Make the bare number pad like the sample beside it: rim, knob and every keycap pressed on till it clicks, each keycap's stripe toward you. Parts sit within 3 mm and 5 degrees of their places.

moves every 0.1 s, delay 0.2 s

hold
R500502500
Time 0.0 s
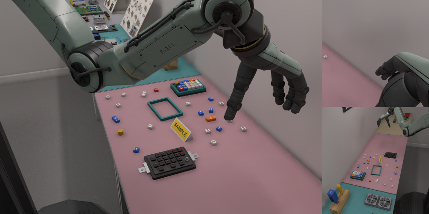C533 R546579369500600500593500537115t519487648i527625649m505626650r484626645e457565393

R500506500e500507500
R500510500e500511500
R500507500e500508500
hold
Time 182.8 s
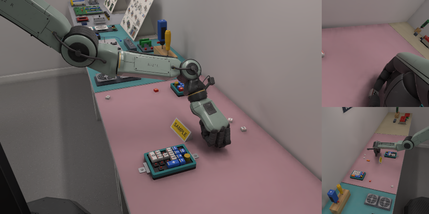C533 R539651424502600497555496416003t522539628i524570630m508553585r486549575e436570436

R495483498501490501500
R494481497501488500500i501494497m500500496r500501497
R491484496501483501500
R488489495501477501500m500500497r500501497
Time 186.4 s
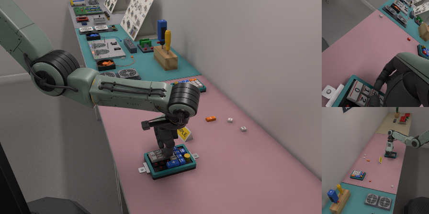C533 R497646409503599489473511596004t523539628i525570631m508554576r486552568e426577409

hold
R500502500t500503499i500497498
R500503500t500500499i500500501
Rt500499500i500501501
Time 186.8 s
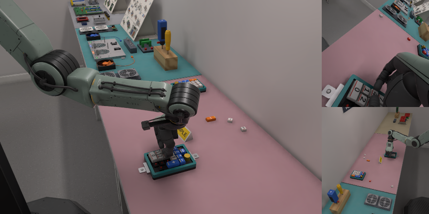C533 R497646409504599489473511595004t523539629i525570631m508554576r486552568e426577409

R500501500t500499500
Rt500498501i500502500
R500499500t500497501
R500496499503500501500t500493502i499505500m500500501r500500501
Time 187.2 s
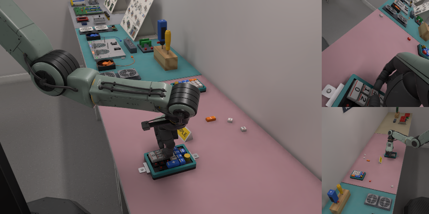C533 R497646409504599489473511595005t523539628i525571631m508554576r486552568e426577409

R500492499507500502500t500489501i499509499m500499506r500498505
R500491499511500503500t500489501i498512499m500500507r500499506
R500493499512500504500t499490500i498512499m500500507r500499506
R500495499510500504500t498491505i498511502m500500507r500499506
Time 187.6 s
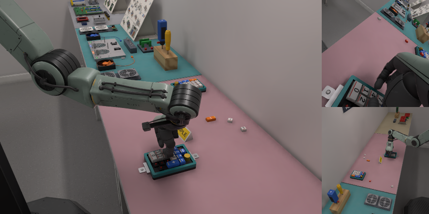C533 R497644409502600496472504596016t523530629i524578631m508553580r486550571e429574406

R499496500507500502500t497493507i498509505m500499506r500499505
R499497501503500501500t498497504r500499504
Rt499499500
Rm500500501
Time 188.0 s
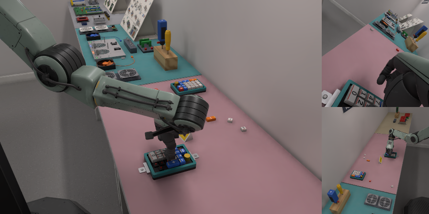C533 R497642409497599510473490596034t520519635i521592634m508553588r486549578e432570403

Rt500500499r500500501
R499501501t501500500
R496501507
R493500513
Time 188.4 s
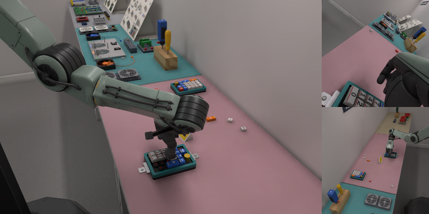C533 R497641410497599510472490596034t520519634i521593635m508552589r486549579e432570403

R494501513
R496503509
R498505504
R499507501
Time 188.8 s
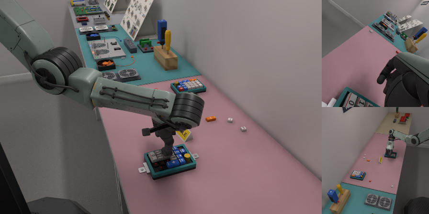C533 R495642414497600510472490596034t521520634i521593635m508552589r486549580e429574406

R500511500
R499516500
R498515501
Rt500496503
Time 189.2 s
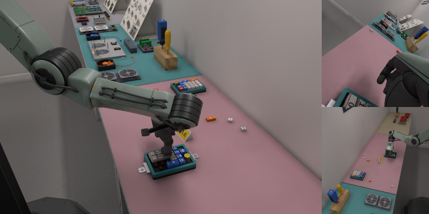C533 R495644414498600509472491596032t521522632i521593635m508552589r486549580e429574406

R498513503t501495505
Rt501494505
R498510503t501499500i501498497
R498501503t501503498i501495495
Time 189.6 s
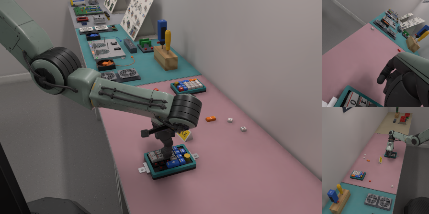C533 R495644414499600508473492596031t521523630i521593635m508553589r486549580e429574406

R498490504503501502500t501508498i501492495
R497485513502507501500t501511499i501490498
R494487523501513500500t500501500i500500499
R490494532500518500500t500499499i500499499m500500498r500500498
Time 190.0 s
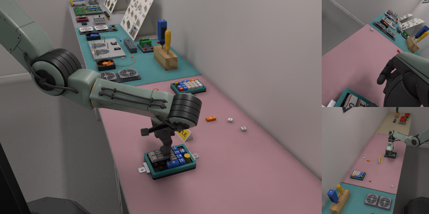C533 R495642416497600509475490596024t522527629i522587630m508552589r486549580e425577408

R489498537500521500500t500494500i500498500m500500501r500499500
R488501539500522500500t500500499m500500501
R486501541500524500500t500504500i500496501m500500501r500500501
R483500544500526500500i500497500
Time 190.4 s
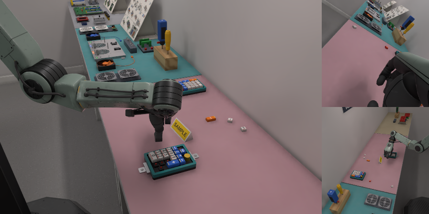C533 R491639430500600509503491600022t522526629i523583630m508552589r486548579e409589416

R479500545500528500500t500504500
R477500543500528499500t500503500i500499500
R477501542499528499500t500500499i500498499m500500499
R478501538500526500500t500499500i500499500m499500500
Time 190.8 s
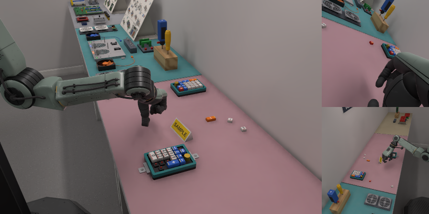C533 R483639450503600507543493590016t522531628i523580630m508552590r486549580e385598425

R479500532500522500500t500499500m500500501
R479500528500520500500t500502500i500498500m500500499r500500499
R480500527500520500500t500501500i500501500m501500500r500499500
R480500525500520500500t500501500i500501500r500500501
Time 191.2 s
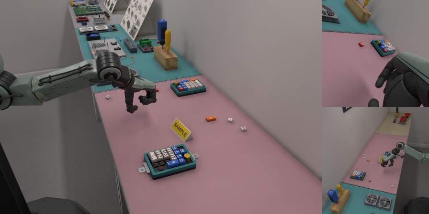C533 R474639466504600504573494568015t522531628i523579630m508552590r486549580e367600426

R480500523500519500500m500500501r500500501
R480500522501518500500
R479501522501518500500
R479502521500519501500
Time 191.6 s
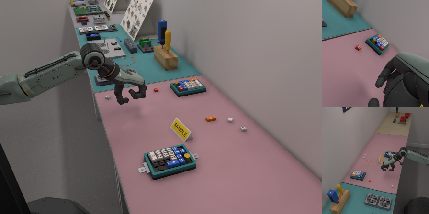C533 R465639476505600502590495543014t522533628i523580630m508552589r486548580e359600423

R478504520500519501500
R478505519500519501500
R477505519500520501500
R476505519500520501500
